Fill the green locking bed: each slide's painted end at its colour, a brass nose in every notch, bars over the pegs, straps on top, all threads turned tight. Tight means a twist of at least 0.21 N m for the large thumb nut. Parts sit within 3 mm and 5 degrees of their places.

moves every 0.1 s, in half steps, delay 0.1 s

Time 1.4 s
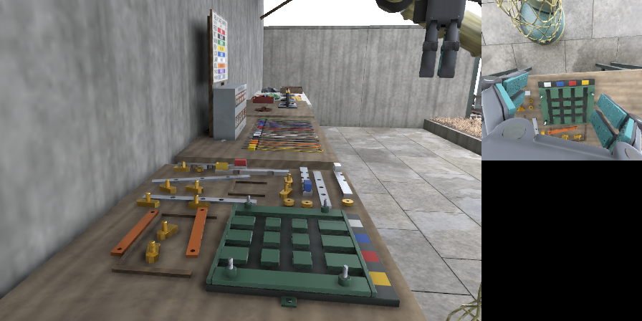C515 R589499415500600501455500411112e614441532

hold
B495500505
B483500519
B469499536
R509498491 B456498551
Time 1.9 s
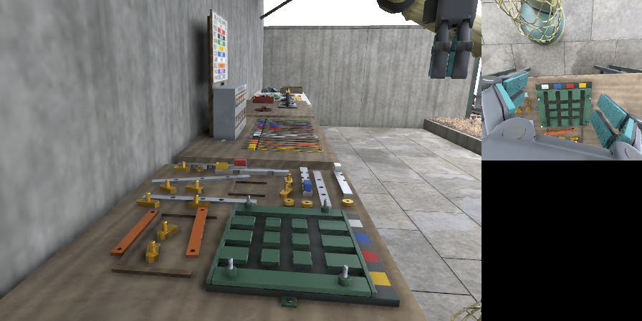C515 R594499409500600500458500409112e615442528

R507498491 B448497560
B445497562
B448497557
B456498548
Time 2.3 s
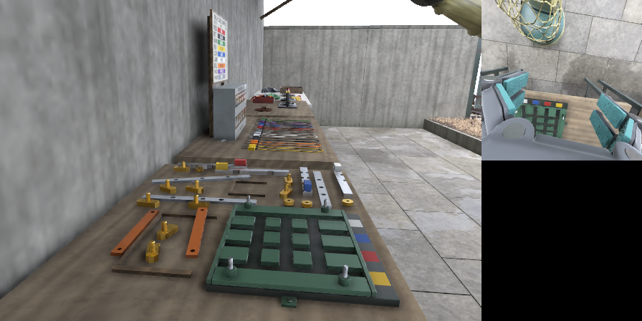C515 R626499378500600501475501403112e623441501

B469499533
B485500516
B502500508
R491502507 B517500514
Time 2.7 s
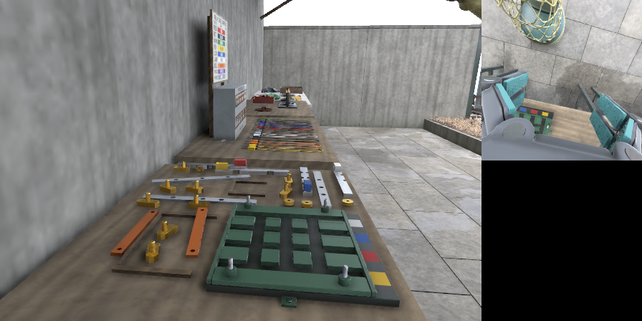C515 R643498366499600501483501401112e631441485

B530500527
R498502496 B542501538
B552502545
B558502549
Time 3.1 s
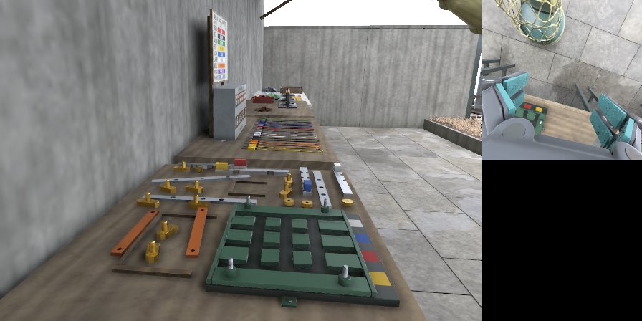C515 R636498359499600500492500400112e616441478

R496502498 B559502549
B557502548
B552502544
B542502537
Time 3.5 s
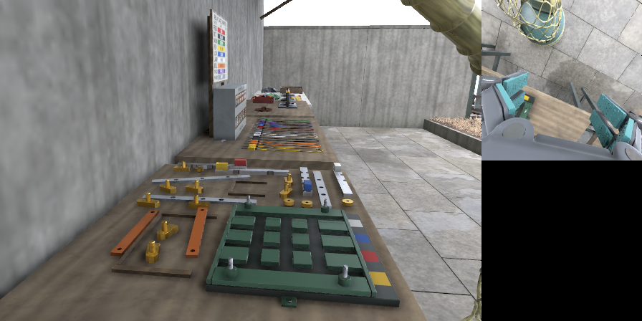C515 R623499344500600500506501400112e588441460

B530501526
R506498503 B517500512
R504496506
hold
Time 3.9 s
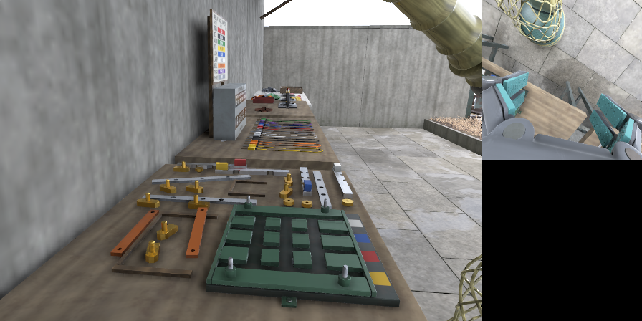C515 R619499337500600501513501401112e573441448

hold
hold
hold
hold
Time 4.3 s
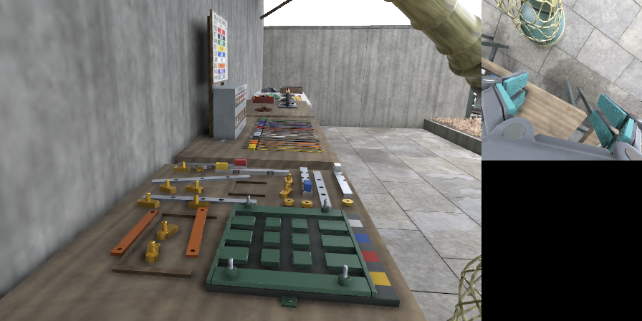C515 R619499338499600500513501401112e573441448

hold
hold
hold
R490506519500504500460
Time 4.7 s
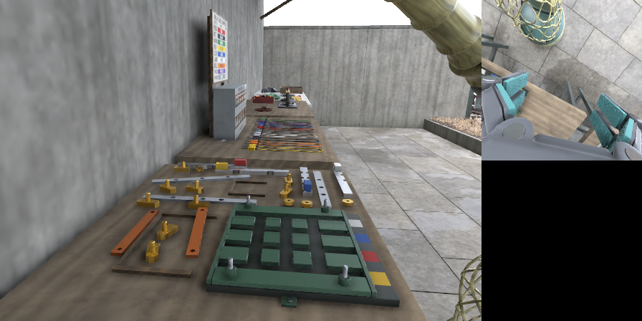C515 R619499338499600500513501401112e573441448

R475512542500512500460
R459516566500518500460
R449522584500524500500
R441526593500530500500
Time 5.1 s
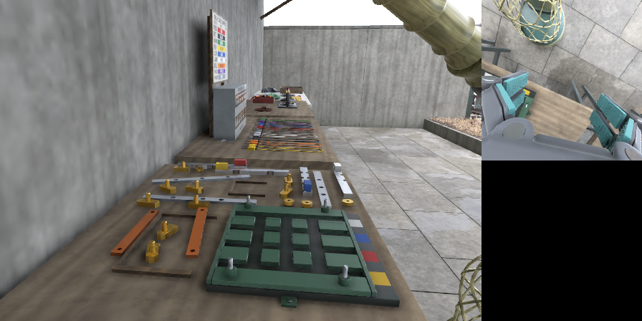C515 R612502348499600500503500400112e569442457

R440528597502532500500
R440528597502534500460
R440528597502536500460
R438526599502538500472
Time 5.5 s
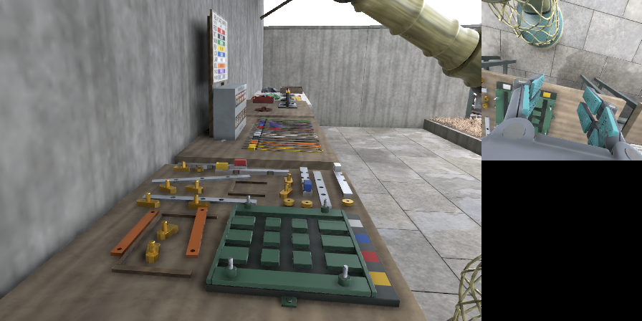C515 R599508370499600500478500403065e563443481

R438526599502540500500
R440526597500542500500
R440528597500542500500
R440528599502542500500
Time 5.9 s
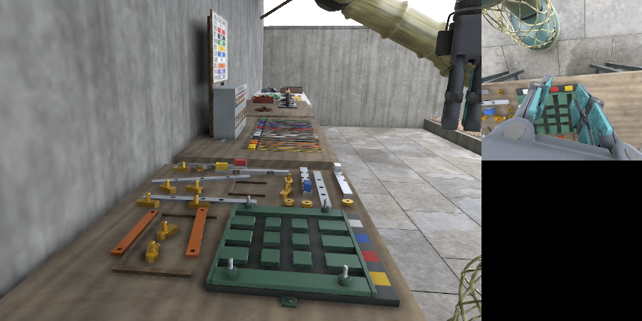C515 R586514392500600500449500414044e562444506

R440528597502544500500
R440528597502546500500e516518603
R440528597502548500500e520522601
R440528597502548500500e526520598
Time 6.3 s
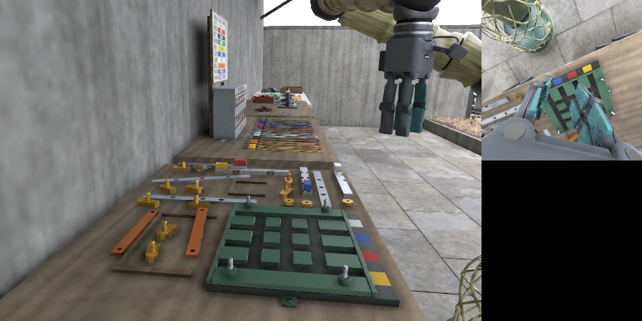C515 R573520413500600500423500436044e565448529

R438526597502548502500e530520594
R440526597502548502500
R440528597502548500500
R438528599500550500500
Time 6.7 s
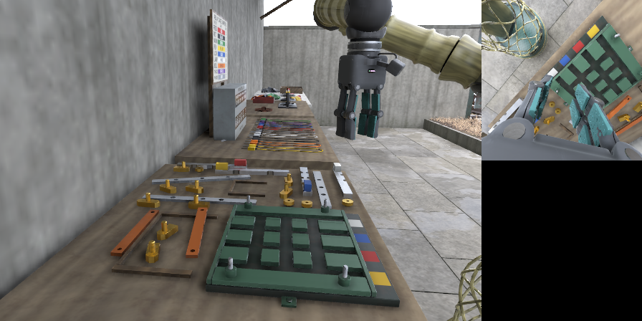C515 R560527435500600501405501468044e572453550

R438528599500550502500
R440528597502550502500e538526575
R440526597502550500500e536532567
R440526597502550500500
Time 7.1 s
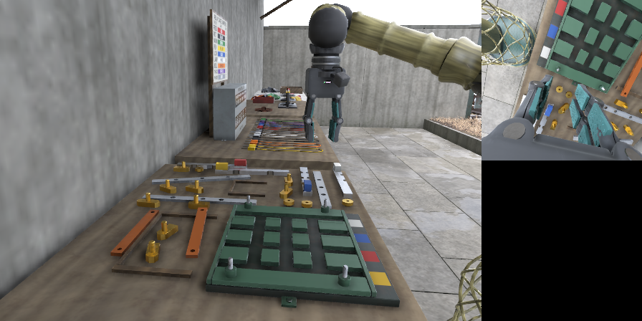C515 R547533457501600500400501506044e581458568

R440528597502550502500
R440528597502548502500
R438526597502548502500
R440528597500548500500
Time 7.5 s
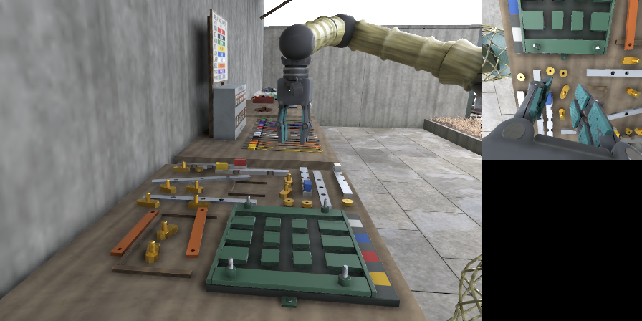C515 R534539479501600500409501542044e589464581

R440528597500548502500e531528540
R438526597502548502500e527528534
R440526597502546502500e522528528
R440528595502544502500
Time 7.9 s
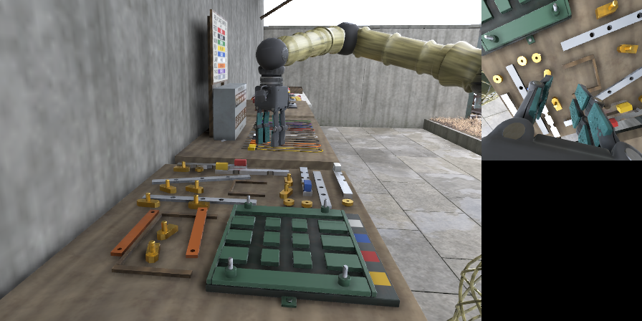C515 R520545501501600500431501572044e596470590

R438528595500544502500
R438526595500542502500
R440526597502540500500
R440526597502540500500
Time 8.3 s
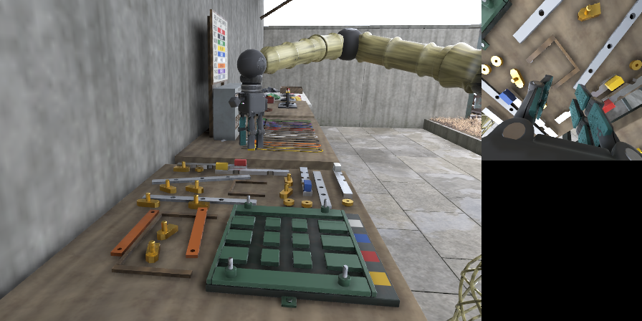C515 R507552522501600499458501591044e600475595

R438526595502538502500
R438526595502536504500
R438526595500534502500
R440528595500532502500e485520493
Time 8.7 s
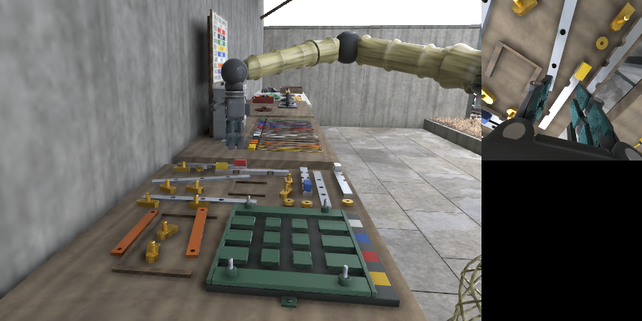C515 R494558544501600499485501599044e600478596

R439530591502530502500e479522488
R446536579502526502500
R457540560502520502500
R475542534502510502500
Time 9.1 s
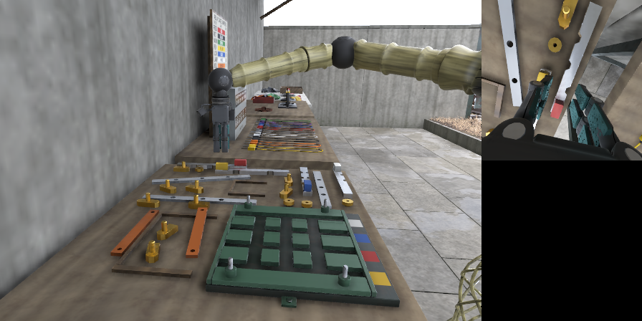C515 R483566563501600499507501600044e596482593

R491538511
R496522498
hold
R500498494500500502500
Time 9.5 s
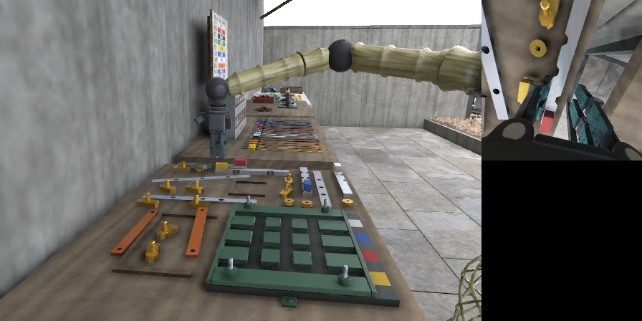C515 R480573567501600500510500600044e594485592

hold
hold
R499498492
R499500488
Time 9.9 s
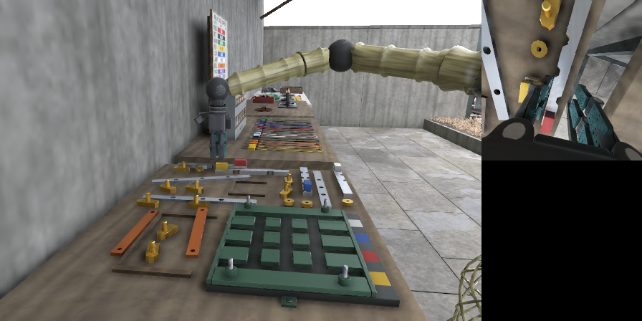C515 R480573566500600500510500599044e594485592

R499508488
R499518490
R500522494
R500522498
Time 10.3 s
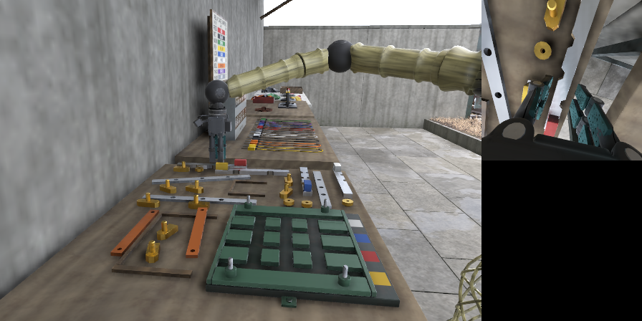C515 R480576564500600500510500600044e593486591

R502518500
R502514498
R502508498
R500504498
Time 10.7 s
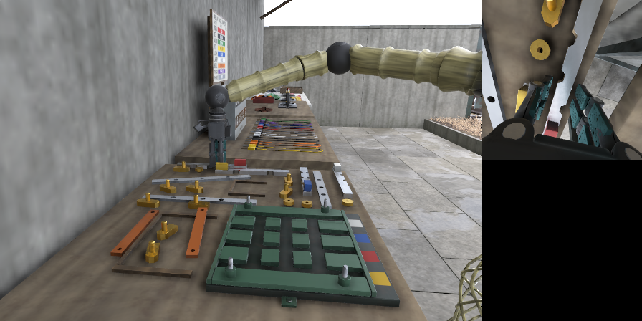C515 R480580564500600500510500600044e592487590

hold
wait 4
R502498498
R502496498
hold
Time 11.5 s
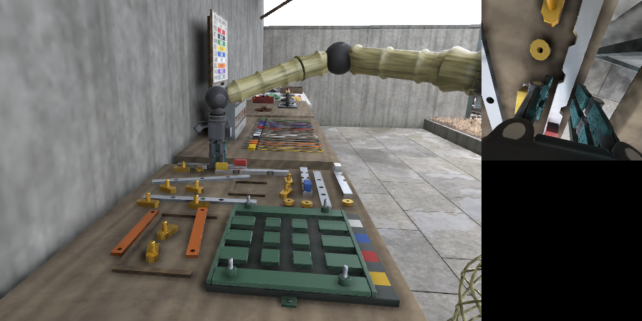C515 R480580564500600500510500600044e592488590

hold
hold
R500500498500500500460
R502500498500500500460
R502498498500500500460
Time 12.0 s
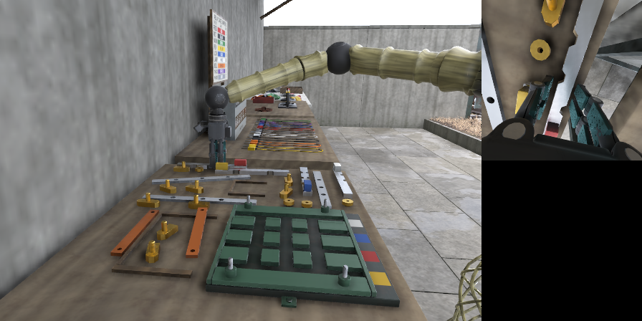C515 R480580564500600500510500600034e592488590

R500498498500500500474
hold
R500498498
R500486498
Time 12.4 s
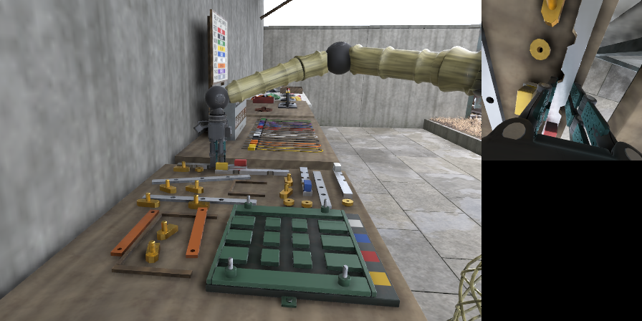C515 R480580564500600500510500600026e592488590

R502464498
R505434486
R509410467500500502500
R519406440
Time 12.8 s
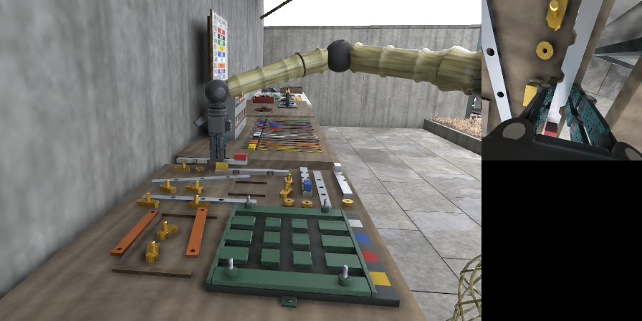C515 R480572563500600499510501599026e593485591

R527430412
R533458391e502486498
R537480383500500500500e493494493
R538490382
